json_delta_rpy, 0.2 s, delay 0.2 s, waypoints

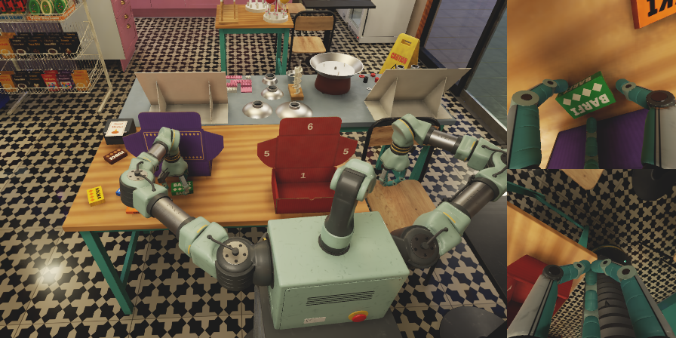R 418 -355 135, -1 0 -100, -100 0 1, 1, tips 0 -10 146, 7 4 145, -6 3 145. L 587 411 31, 5 -2 -100, -6 100 -2, 80, tips 0 49 147, 41 -24 146, -41 -24 146. Base. Camera -390 232 985, 73 -9 -67, -11 -99 1

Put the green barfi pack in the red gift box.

{"right": {"position": {"x": -0.2, "y": -0.1, "z": 0.2}, "rotation": {"roll": 0.1, "pitch": 0.0, "yaw": 0.0}, "grip": 0.02, "thumb": {"thumb_x": 0.0, "thumb_y": -2.0, "thumb_z": 1.0}, "index": {"index_x": 2.0, "index_y": 2.0, "index_z": 1.0}, "middle": {"middle_x": -2.0, "middle_y": 2.0, "middle_z": 1.0}}, "left": {"position": {"x": 0.3, "y": -0.3, "z": -14.5}, "rotation": {"roll": 0.3, "pitch": 0.0, "yaw": 0.0}, "grip": 0.59, "thumb": {"thumb_x": 0.0, "thumb_y": 1.2, "thumb_z": 0.1}, "index": {"index_x": 2.0, "index_y": -1.0, "index_z": -0.4}, "middle": {"middle_x": -2.0, "middle_y": -1.2, "middle_z": -0.4}}, "base": {"forward": 0.0, "left": 0.1, "turn_left": 0.0}}
